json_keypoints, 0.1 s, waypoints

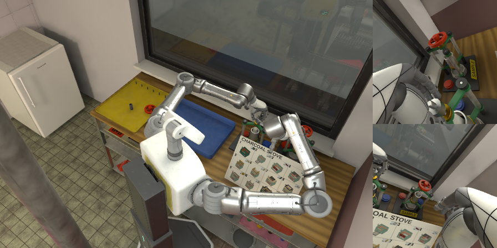R 533 -178 1255, 0 0 -100, 100 0 0, 104, tips 9 -10 133, 25 112 135, 6 113 135, -11 113 131. L 726 116 1064, -1 1 -100, -83 56 1, 32, tips 15 -26 134, 26 -75 135, 7 -75 135, -11 -43 70. Base. Camera -354 -675 2407, 39 55 -74, 82 -58 -1
{"right": {"points": [532.9, -177.9, 1374.9, 470.8, -177.9, 1255.0, 594.5, -177.8, 1254.8], "thumb": [8.8, -10.0, 133.1], "index": [24.9, 112.3, 134.9], "middle": [6.5, 112.7, 135.3], "ring": [-11.3, 113.1, 131.3]}, "left": {"points": [726.9, 115.1, 1184.1, 703.9, 130.8, 1064.5, 747.3, 101.5, 1063.8], "thumb": [14.6, -26.5, 133.8], "index": [25.5, -75.0, 135.3], "middle": [7.1, -75.0, 135.1], "ring": [-11.2, -43.2, 69.5]}, "base": [0.0, 0.0, 0.000]}

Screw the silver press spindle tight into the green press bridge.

{"right": {"points": [532.8, -178.2, 1374.6, 470.9, -178.2, 1254.6, 594.6, -178.2, 1254.5], "thumb": [8.8, -9.9, 133.1], "middle": [6.5, 112.7, 135.4], "ring": [-11.4, 113.0, 131.4]}, "left": {"points": [725.6, 115.3, 1183.1, 704.0, 114.9, 1063.0, 748.0, 116.8, 1063.2], "thumb": [15.6, -30.5, 133.7], "index": [25.5, -70.0, 135.3], "middle": [7.1, -71.5, 135.2], "ring": [-11.2, -43.2, 70.7]}}
